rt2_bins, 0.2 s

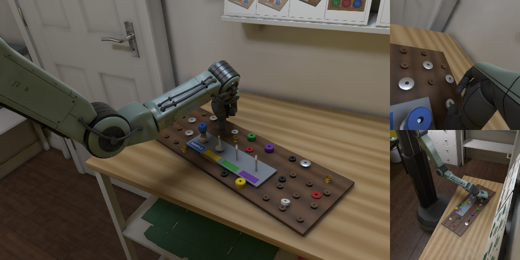R 707 121 835, 0 0 -100, 66 75 0, 15, tips 22 32 128, 23 81 130, 8 53 89, -13 48 80. Base. Camera 142 -632 1473, 43 70 -57, 80 -58 -12

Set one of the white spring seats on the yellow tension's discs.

0 127 128 122 128 126 129 221 128 128 128 128 128 128 128 128 128 128 128 128 128 128 128
